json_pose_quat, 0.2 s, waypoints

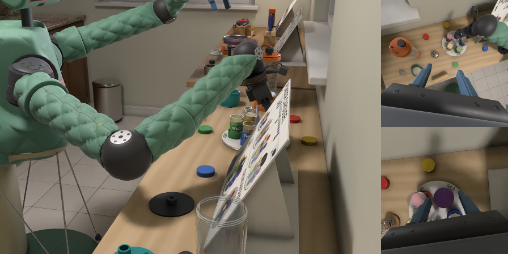R 809 -450 99, 39 -11 -91, -27 -96 0, 66. L 712 -171 404, 25 -33 -91, -80 -61 0, 61. Camera 306 -1674 575, 18 91 -36, 98 -20 0
{"right": {"position": [0.809, -0.450, 0.099], "rotation": [0.027, 0.969, -0.132, 0.207], "gripper": 0.066}, "left": {"position": [0.712, -0.171, 0.404], "rotation": [0.094, 0.876, -0.434, 0.187], "gripper": 0.061}}

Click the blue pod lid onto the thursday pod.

{"right": {"position": [0.788, -0.462, 0.129], "gripper": 0.073}, "left": {"position": [0.712, -0.170, 0.404]}}
